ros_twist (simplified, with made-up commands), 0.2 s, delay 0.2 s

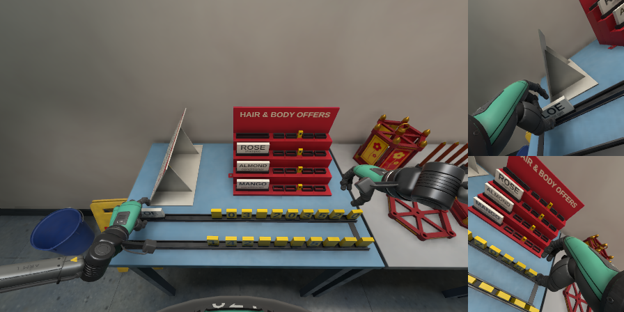R 379 -329 206, 1 0 -100, 100 0 1, 35, tips 15 22 124, 23 72 125, 6 72 125, -10 40 66, -21 39 60. L 383 295 77, 41 3 -91, -91 -7 -41, 18, tips 15 -23 124, 21 -81 125, 6 -30 83, -10 -40 66, -22 -39 60. Base. Head 0 46. Camera 82 0 668, 69 0 -72, 0 -100 0

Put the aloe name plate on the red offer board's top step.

right_twist: {linear: {x: 0.000, y: 0.000, z: 0.000}, angular: {x: 0.00, y: 0.00, z: 0.00}}
right_gripper: {position: 0.035}
right_thumb: {thumb_x: 0.000, thumb_y: 0.000, thumb_z: 0.000}
right_index: {index_x: 0.000, index_y: 0.000, index_z: 0.000}
right_middle: {middle_x: 0.000, middle_y: 0.000, middle_z: 0.000}
right_ring: {ring_x: 0.000, ring_y: 0.000, ring_z: 0.000}
right_little: {little_x: 0.000, little_y: 0.000, little_z: 0.000}
left_twist: {linear: {x: 0.006, y: 0.004, z: -0.004}, angular: {x: 0.00, y: 0.00, z: 0.00}}
left_gripper: {position: 0.019}
left_thumb: {thumb_x: 0.000, thumb_y: 0.000, thumb_z: 0.000}
left_index: {index_x: 0.000, index_y: 0.000, index_z: 0.000}
left_middle: {middle_x: 0.000, middle_y: -0.003, middle_z: -0.007}
left_ring: {ring_x: 0.000, ring_y: 0.000, ring_z: 0.000}
left_little: {little_x: 0.000, little_y: 0.000, little_z: 0.000}
cmd_vel: {linear: {x: 0.000, y: 0.000}, angular: {z: 0.00}}
head: {pan: 0.00, tilt: 0.00}
